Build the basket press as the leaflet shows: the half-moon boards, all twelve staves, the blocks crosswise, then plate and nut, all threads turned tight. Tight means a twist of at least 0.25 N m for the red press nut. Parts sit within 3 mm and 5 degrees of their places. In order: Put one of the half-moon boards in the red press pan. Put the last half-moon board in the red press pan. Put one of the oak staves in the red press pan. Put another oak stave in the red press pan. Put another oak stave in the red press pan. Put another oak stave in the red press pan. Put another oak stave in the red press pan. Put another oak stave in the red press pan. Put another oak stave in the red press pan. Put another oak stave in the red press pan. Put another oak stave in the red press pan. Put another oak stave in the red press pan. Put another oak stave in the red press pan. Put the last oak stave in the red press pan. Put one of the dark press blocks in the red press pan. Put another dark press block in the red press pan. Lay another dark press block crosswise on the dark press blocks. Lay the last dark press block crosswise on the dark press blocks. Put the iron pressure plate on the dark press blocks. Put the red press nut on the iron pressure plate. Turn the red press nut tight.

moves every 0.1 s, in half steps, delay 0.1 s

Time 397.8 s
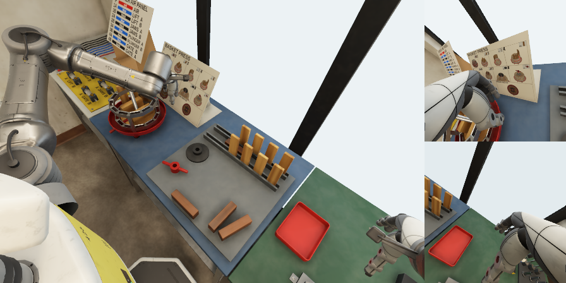C551 R593621276500600500572500570104t509490633i525612635m507613635r489613631e569575171 L463641424500600499503499400035t514475634i526424636m507424635r489457572e376576391

L599518444500534500500e575516521
L599516444500534500500e577516519
L599516444500534498500e577520515
L599516446500534498500e581518511
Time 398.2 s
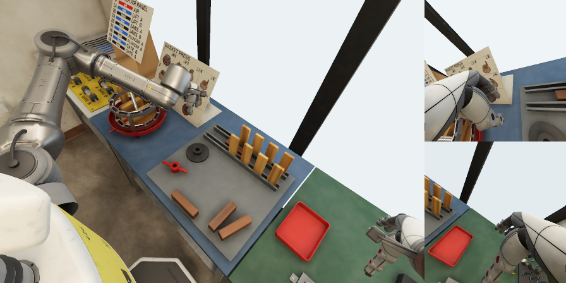C551 R593621276500600500572500569104t509490633i525612635m507613635r489613631e569575171 L487645411499600499475499403035t514475634i526424636m507424635r489457572e392580395

L597518446500534498500
L599514446500534498500
L599516444500536498500
L597516446502534498500e586518495
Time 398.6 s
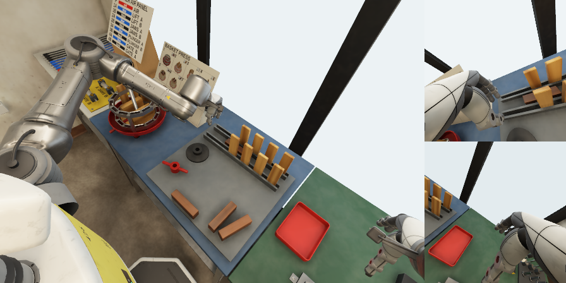C551 R593621276500600500572500569104t509490633i525612635m507613635r489613631e569575171 L505649401499600499455499411035t514475634i526424636m507424635r489457572e409584397

L587516450502530498500
L572510459500526498500
L544506473500516498500
L517502491500506496500
